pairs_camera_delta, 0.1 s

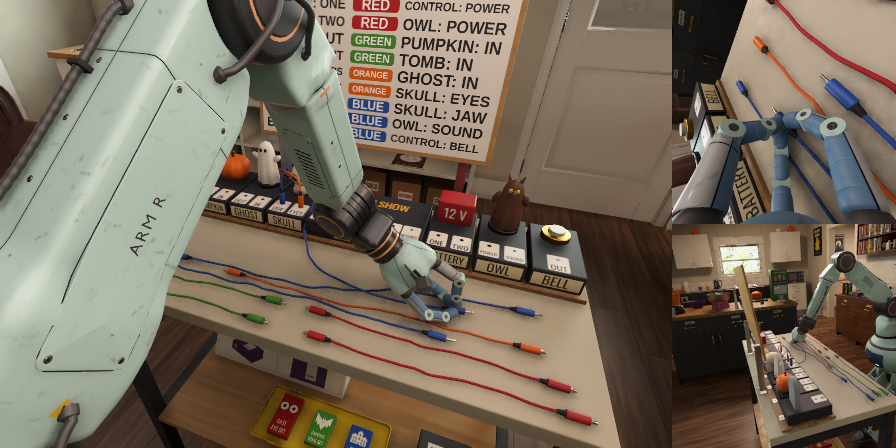R 194 137 645, 73 64 24, -65 52 56, 2, tips 0 -6 142, 10 1 143, -10 1 143. Base. Camera 491, 0 -83 -56

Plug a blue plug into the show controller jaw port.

position x=+0 y=+2 z=+1 rotation rx=+0.0 ry=-0.1 rz=+0.1 grip=-2 thumb thumb_x=+0 thumb_y=+8 thumb_z=-5 index index_x=-18 index_y=-5 index_z=-11 middle middle_x=+18 middle_y=-6 middle_z=-11 | base forward=+0 left=+0 turn_left=+0.0
